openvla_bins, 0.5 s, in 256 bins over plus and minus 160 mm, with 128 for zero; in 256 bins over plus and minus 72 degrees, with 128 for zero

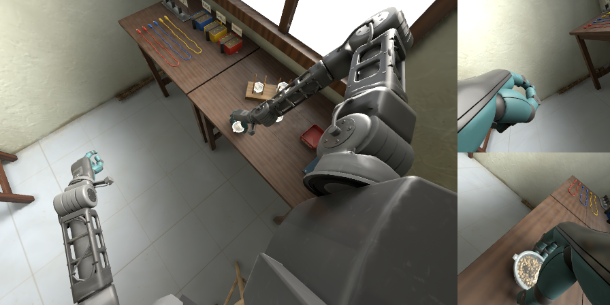R 52 -129 853, -2 37 93, -75 -62 23, 59, tips 16 11 125, 22 85 126, 4 86 125, -13 112 120. L -503 57 665, -12 6 99, 62 79 2, 0, tips 33 -78 95, 29 -110 122, 6 -40 64, -10 -38 59. Base. Camera 767, 0 -36 -93

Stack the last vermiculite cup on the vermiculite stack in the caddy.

128 128 128 128 128 128 134 128 129 128 128 124 128 128 123 128 128 128 128 128 128 128 128 128 128 0 128 128 128 128 128 128 128 128 128 128 128 128 128 128 128
